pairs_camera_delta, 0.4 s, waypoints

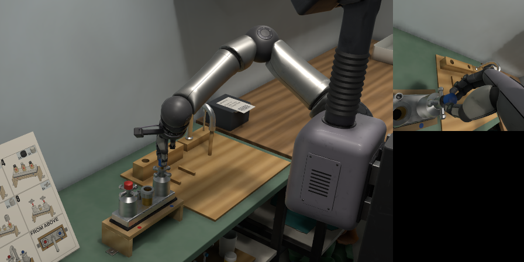R -83 70 1510, -7 89 44, -15 -45 88, 14, tips 12 25 104, 20 52 105, 5 52 105, -8 36 47. Base. Camera 928, 7 -89 -45

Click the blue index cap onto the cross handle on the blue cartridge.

position x=-1 y=+7 z=+4 rotation rx=+0.1 ry=+0.4 rz=+0.1 grip=-14 thumb thumb_x=+1 thumb_y=+9 thumb_z=-2 index index_x=-1 index_y=-4 index_z=-1 middle middle_x=+1 middle_y=-5 middle_z=-2 ring ring_x=+0 ring_y=-1 ring_z=+1 | base forward=+0 left=+0 turn_left=+0.0
